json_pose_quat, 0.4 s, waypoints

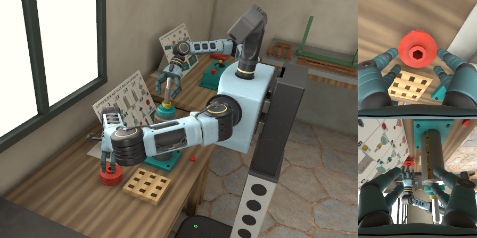R 402 -154 260, -1 69 -72, -100 -1 1, 55, tips 19 -35 131, 19 36 131, -19 35 131, -19 -35 131. L 465 207 85, 0 0 -100, 36 -93 0, 66, tips 18 41 131, 19 -41 131, -19 -41 131, -19 41 131. Base. Camera -80 1073 954, 26 -80 -53, -92 -37 11
{"right": {"position": [0.402, -0.154, 0.260], "rotation": [0.260, -0.659, 0.654, 0.266], "gripper": 0.055, "thumb": [0.019, -0.035, 0.131], "index": [0.019, 0.036, 0.131], "middle": [-0.019, 0.035, 0.131], "ring": [-0.019, -0.035, 0.131]}, "left": {"position": [0.465, 0.207, 0.085], "rotation": [0.001, 0.983, 0.183, -0.001], "gripper": 0.066, "thumb": [0.018, 0.041, 0.131], "index": [0.019, -0.041, 0.131], "middle": [-0.019, -0.041, 0.131], "ring": [-0.019, 0.041, 0.131]}, "base": [0.000, 0.000, 0.000]}

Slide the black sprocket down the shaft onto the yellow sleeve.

{"right": {"position": [0.483, -0.285, 0.196], "rotation": [0.307, -0.511, 0.776, 0.204], "gripper": 0.054, "thumb": [0.019, -0.036, 0.131], "index": [0.019, 0.035, 0.131], "middle": [-0.019, 0.034, 0.131], "ring": [-0.019, -0.034, 0.131]}, "left": {"thumb": [0.018, 0.042, 0.131], "middle": [-0.019, -0.040, 0.131], "ring": [-0.019, 0.040, 0.131]}}
